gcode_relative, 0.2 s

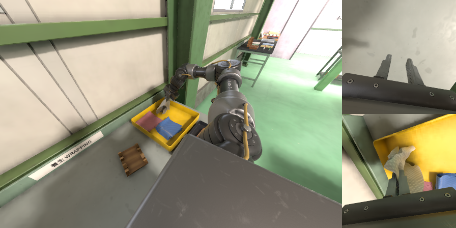R 511 -666 118, 48 -2 -88, -87 14 -48, 4. L 432 444 143, 0 0 -100, -98 18 0, 35. Base. Head -58 42. Camera 95 -71 626, 39 -63 -67, -85 -53 0

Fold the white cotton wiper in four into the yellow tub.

T1 G91 G1 X-9.9 Y-2.3 Z-7.9 A0.1 B-1.1 C-0.5 S4.7
